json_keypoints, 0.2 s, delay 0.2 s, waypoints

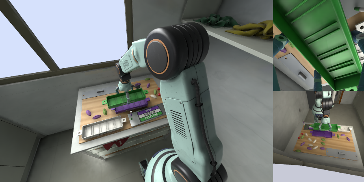R 489 119 991, 4 3 -100, -50 87 0, 114, tips 0 -64 147, 60 36 146, -53 28 147. Base. Camera 44 185 1552, 62 -21 -76, -32 -95 0
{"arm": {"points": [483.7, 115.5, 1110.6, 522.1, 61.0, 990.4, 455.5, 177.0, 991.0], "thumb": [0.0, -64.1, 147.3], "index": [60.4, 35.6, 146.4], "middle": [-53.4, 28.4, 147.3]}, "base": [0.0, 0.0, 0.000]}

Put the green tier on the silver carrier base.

{"arm": {"points": [429.8, 38.0, 1143.4, 462.1, -12.4, 1023.4, 406.6, 93.8, 1023.6], "thumb": [0.0, -57.9, 147.6], "index": [46.4, 26.9, 148.3], "middle": [-43.9, 27.2, 147.4]}, "base": [0.0, 0.3, 0.000]}
